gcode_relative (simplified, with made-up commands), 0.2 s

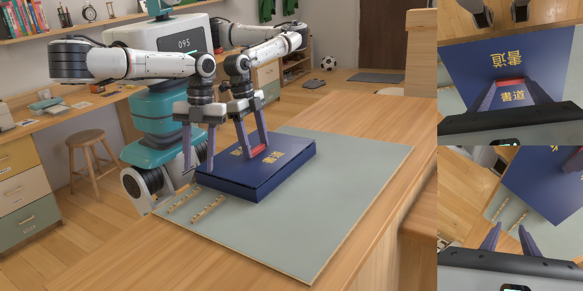R 360 -218 124, 0 -25 -97, 88 47 -12, 49. L 375 13 77, 15 0 -99, -1 100 0, 80. Base. Camera 1000 -792 554, -64 66 -41, 75 65 -14

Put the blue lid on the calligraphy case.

T2 G91 G1 X0.0 Y0.0 Z-1.1 A0.0 B0.0 C0.0 S69.6
